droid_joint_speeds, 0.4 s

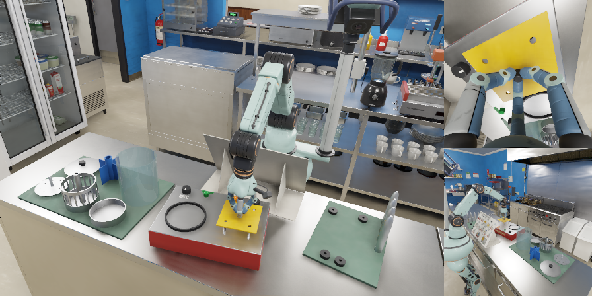R joints -1 31 85 0 59 46, 555 14 158, 0 0 -100, 71 -70 0, 8, tips 0 -12 146, 11 6 146, -10 6 146. Torso joints 318. Base. Camera 1302 254 852, -80 -33 -50, -40 91 3

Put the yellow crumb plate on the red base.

[-0.01, 0.05, 0.04, -0.04, -0.09, 0.01, 1.00, 0.000, 0.000, 0.000, 0.000, 0.000, 0.000, 0.000, 0.000, 0.000, 0.000, 0.000, 0.000, 0.000]
